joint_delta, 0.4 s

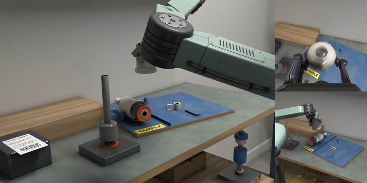R joints -31 108 71 109 110 90 105, 779 -210 258, 71 -5 -71, -7 -100 0, 65. Torso joints 588. Camera 247 769 421, 48 -84 -26, -87 -49 -4

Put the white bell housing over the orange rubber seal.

R377500427524459531544490
